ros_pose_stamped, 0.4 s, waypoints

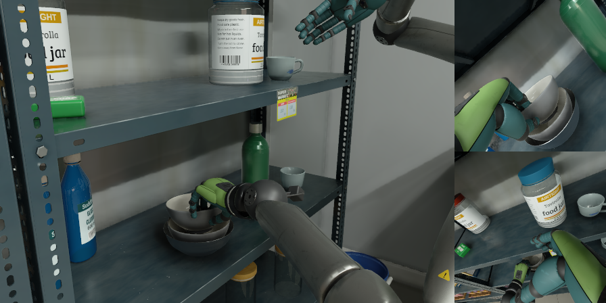R 403 46 499, 22 81 -54, 91 -37 -19, 96, tips 15 -12 123, 21 106 124, 4 106 125, -13 107 122, -28 104 102. L 582 186 102, 54 -17 -83, -74 38 -56, 1, tips 15 -33 124, 19 -48 125, 5 -49 122, -13 -56 121, -27 -48 108. Camera 121 846 474, 51 -81 -27, -85 -53 0
right_pose: {position: {x: 0.4032, y: 0.0455, z: 0.4991}, orientation: {x: -0.754, y: -0.451, z: -0.345, w: 0.330}}
right_gripper: {position: 0.0960}
right_thumb: {thumb_x: 0.0149, thumb_y: -0.0120, thumb_z: 0.1231}
right_index: {index_x: 0.0211, index_y: 0.1056, index_z: 0.1242}
right_middle: {middle_x: 0.0039, middle_y: 0.1063, middle_z: 0.1253}
right_ring: {ring_x: -0.0126, ring_y: 0.1067, ring_z: 0.1216}
right_little: {little_x: -0.0282, little_y: 0.1043, little_z: 0.1022}
left_pose: {position: {x: 0.5816, y: 0.1857, z: 0.1022}, orientation: {x: -0.511, y: 0.807, z: -0.226, w: 0.190}}
left_gripper: {position: 0.0008}
left_thumb: {thumb_x: 0.0153, thumb_y: -0.0328, thumb_z: 0.1235}
left_index: {index_x: 0.0192, index_y: -0.0480, index_z: 0.1247}
left_middle: {middle_x: 0.0049, middle_y: -0.0490, middle_z: 0.1224}
left_ring: {ring_x: -0.0126, ring_y: -0.0559, ring_z: 0.1206}
left_little: {little_x: -0.0275, little_y: -0.0478, little_z: 0.1084}

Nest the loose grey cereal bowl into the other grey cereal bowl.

right_pose: {position: {x: 0.4032, y: 0.0454, z: 0.4991}, orientation: {x: -0.754, y: -0.451, z: -0.345, w: 0.330}}
left_pose: {position: {x: 0.5818, y: 0.1855, z: 0.0883}, orientation: {x: -0.511, y: 0.808, z: -0.226, w: 0.190}}
left_gripper: {position: 0.0002}
left_thumb: {thumb_x: 0.0163, thumb_y: -0.0398, thumb_z: 0.1215}
left_index: {index_x: 0.0192, index_y: -0.0440, index_z: 0.1237}
left_middle: {middle_x: 0.0049, middle_y: -0.0480, middle_z: 0.1224}
left_ring: {ring_x: -0.0126, ring_y: -0.0548, ring_z: 0.1206}
left_little: {little_x: -0.0275, little_y: -0.0485, little_z: 0.1091}
